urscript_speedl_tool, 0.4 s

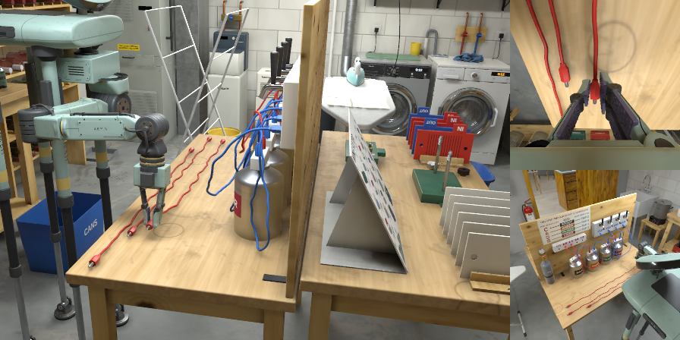R -255 603 1180, -2 99 -13, 99 0 -14, 15. Base. Camera 1458, 1 36 93, 100 -3 0

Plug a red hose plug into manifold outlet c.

speedl(in_tool([0.035, 0.033, -0.229, -0.03, 0.21, -0.32]), a=5)
rq_move(254)
set_base([0.000, 0.000, 0.000])
